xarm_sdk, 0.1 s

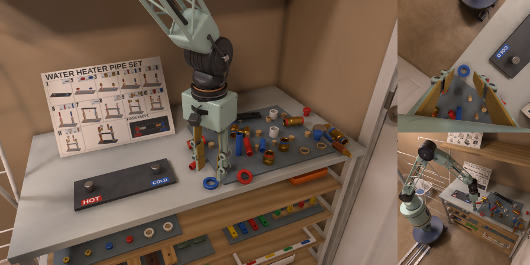R 733 -250 72, 0 1 -100, 26 97 1, 63. Base. Camera 137 -496 623, 75 35 -55, 40 -92 -4
arm.set_servo_cartesian([733.4, -249.8, 72.2, 179.5, 0.1, 165.2])
arm.set_gripper_position(304)
base.move(0.0, 0.0, 0.0)

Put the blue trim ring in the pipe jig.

arm.set_servo_cartesian([732.9, -249.7, 69.3, 179.5, 0.1, 165.3])
base.move(0.1, 0.0, 0.0)
